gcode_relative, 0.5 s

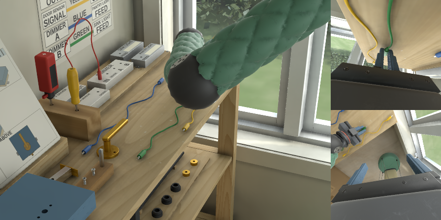R 637 -68 341, 0 0 -100, 0 -100 0, 110. L 749 64 23, 17 -54 -83, 96 28 1, 12. Camera -252 1356 795, 59 -65 -48, -75 -66 -2

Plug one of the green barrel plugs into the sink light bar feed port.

T1 G91 G1 X0.0 Y0.2 Z0.0
T2 G91 G1 X51.6 Y1.4 Z60.9 A19.9 B-2.8 C-10.7 S0.0
